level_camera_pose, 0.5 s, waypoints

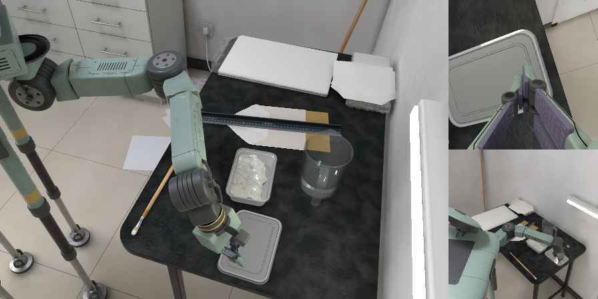R 34 798 406, 37 92 -8, -58 16 -80, 0. Camera 828, 0 73 68, 100 -1 0
R508700351537592492442516420000

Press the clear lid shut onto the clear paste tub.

R508694350532594493430519431044
